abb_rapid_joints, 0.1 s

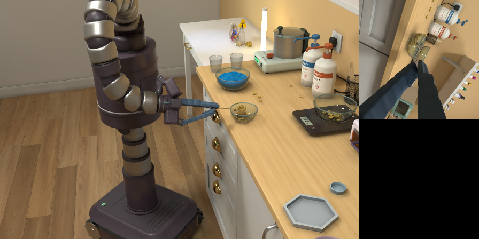R joints 46 22 13 27 64 23 -116, 535 -120 78, 71 67 -21, -25 52 82, 3. Torso joints 273. Camera 1255 -1300 831, -52 69 -50, 82 57 -5
MoveAbsJ [46.2,22.2,12.9,27.1,64.2,23.3,-116.2], vmax, fine, tool0;
g_MoveTo 3.4;
Set_torso [272.5];

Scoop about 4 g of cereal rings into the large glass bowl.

MoveAbsJ [47.4,21.0,13.3,28.8,66.7,20.9,-103.3], vmax, fine, tool0;
g_MoveTo 0.0;
